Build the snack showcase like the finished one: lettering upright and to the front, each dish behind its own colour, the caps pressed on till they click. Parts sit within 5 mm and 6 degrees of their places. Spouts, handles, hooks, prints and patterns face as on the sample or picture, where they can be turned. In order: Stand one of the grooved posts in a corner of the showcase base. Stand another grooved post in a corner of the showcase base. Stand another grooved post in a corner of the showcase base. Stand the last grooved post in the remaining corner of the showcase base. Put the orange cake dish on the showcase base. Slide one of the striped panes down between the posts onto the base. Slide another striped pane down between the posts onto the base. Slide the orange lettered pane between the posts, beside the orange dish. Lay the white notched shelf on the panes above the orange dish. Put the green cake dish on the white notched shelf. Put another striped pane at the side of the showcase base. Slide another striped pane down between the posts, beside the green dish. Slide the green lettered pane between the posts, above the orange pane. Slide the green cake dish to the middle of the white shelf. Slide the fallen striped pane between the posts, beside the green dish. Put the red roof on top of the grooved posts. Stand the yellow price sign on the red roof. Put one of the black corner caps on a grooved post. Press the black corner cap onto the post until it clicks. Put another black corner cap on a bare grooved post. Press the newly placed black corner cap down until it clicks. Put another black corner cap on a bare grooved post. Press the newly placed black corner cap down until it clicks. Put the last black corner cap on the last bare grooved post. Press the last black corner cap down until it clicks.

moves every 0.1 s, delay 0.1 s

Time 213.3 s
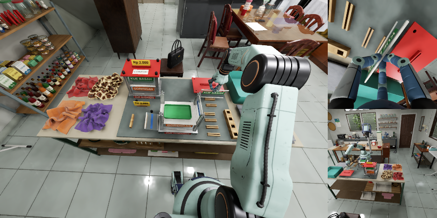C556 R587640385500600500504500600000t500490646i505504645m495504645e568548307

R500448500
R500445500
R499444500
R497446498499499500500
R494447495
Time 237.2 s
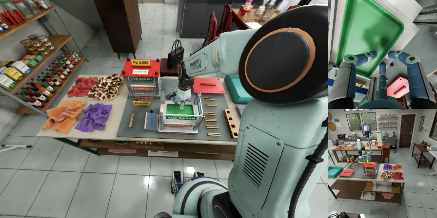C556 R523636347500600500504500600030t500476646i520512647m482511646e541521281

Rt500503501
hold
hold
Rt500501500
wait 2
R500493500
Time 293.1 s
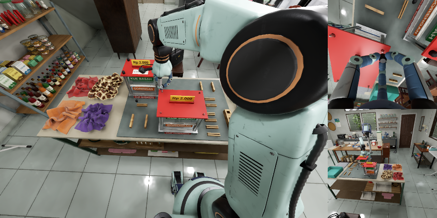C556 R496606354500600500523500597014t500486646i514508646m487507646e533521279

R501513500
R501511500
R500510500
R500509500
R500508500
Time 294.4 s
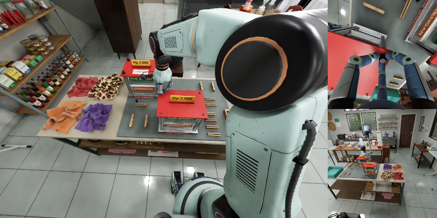C556 R496613354500600500523500597019t500483646i516509646m485508646e532522281

Rt500491500i506503500m493504500
Rt500492500
Rt500497500m498501500
Rt500500501
Rt500502500i498499500m503499500
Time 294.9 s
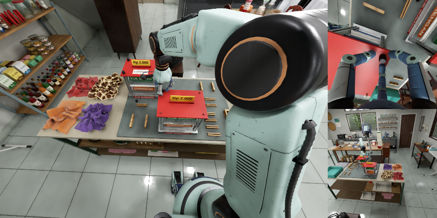C556 R496613354500600500523500597035t500474647i522512646m478512646e532522281

Rt500506499i493496498m507497498
Rt500501500i500500501m500501501
R500499500t500504500i497499501m503499501
R500495500t500503500i498499501m502499501
R500491500t500504500i496498500
R500488501t500504500i495497500m504497500
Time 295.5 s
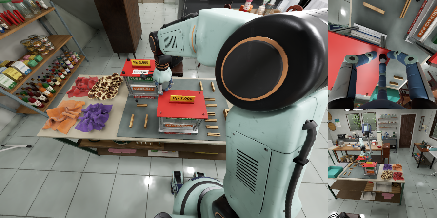C556 R496611354500600500523500597023t500480646i517510647m483510646e532522280

R500488501t500504500m504498500
R500491501t500504500i496498500m504498500
Rt500504500i495497500m504497500
R500499501t500504500m504497500
Rt500504500i495497500m504497500
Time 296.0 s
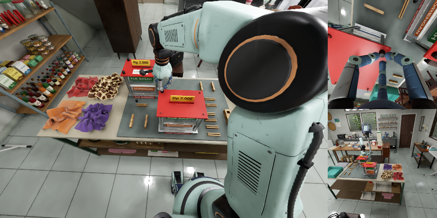C556 R496607354500600500523500597012t500485646i512507647m488507647e533521280

Rt500504501i495497500m505498500
R500501500t500504501i495497500m505498500
R500502500t500505500i495497500m505497500
R500503500t500506500m504497500
R500505500t500506497i492496495m507496496
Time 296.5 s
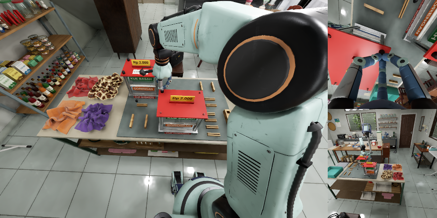C556 R496607354500600500523500597000t500491647i507504648m493504648e532522280

R500507500t500512493i484491489m516491489
R500510500t500508496i489494494m510494494
R500514500
R500517500
R500520500499500500500
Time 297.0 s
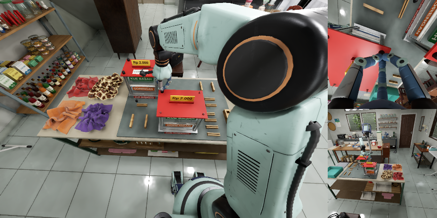C556 R496609355500600501523499597000t500492647i506504648m493504648e532522281

R500521500
R500523500
hold
hold
R500515501t500505497i491495495m508495495
R500506501t500497499i500500498m500500498
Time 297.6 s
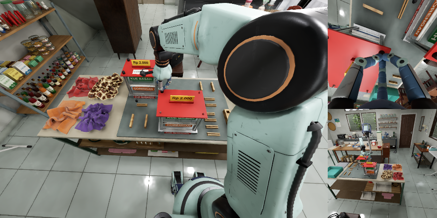C556 R496609355499600501523499597000t500492647i507504648m493504648e532522281

R500494500t500488500i510506499m490506499
R500483500500499500500t500486500i513508499m487508499
R499480500501495500500t500488500
R498487500501491499500t500494500m493504501
R495494502501486499500
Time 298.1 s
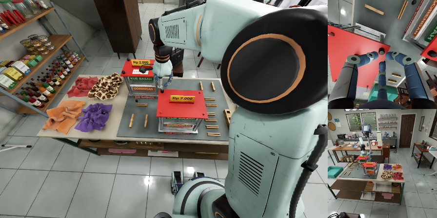C556 R496602354500600501518499598026t500478646i518510646m482510646e533521279

R492498504501483499500
R488504506502482498500
R484511507502481498500
R480518509502481499500
R477523511502482499500
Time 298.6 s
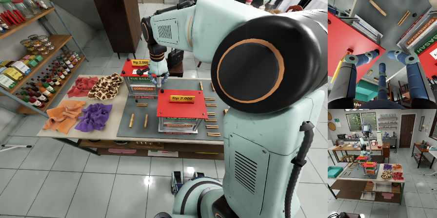C556 R488606358502600504481496598030t500477647i520511646m480511647e528524282

R477524511502482499500
R478524510502481499500
R480523509502481499500
R481522509502482499500
R480522509502482499500
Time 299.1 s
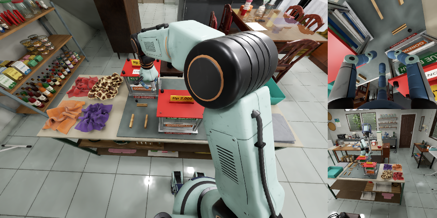C556 R477618364503600508448494585030t500477647i520511646m480511647e520533289

R480523509502481499500
R480523509502481499500
R481522509503482499500
R481522508503482499500
R480522509502481499500
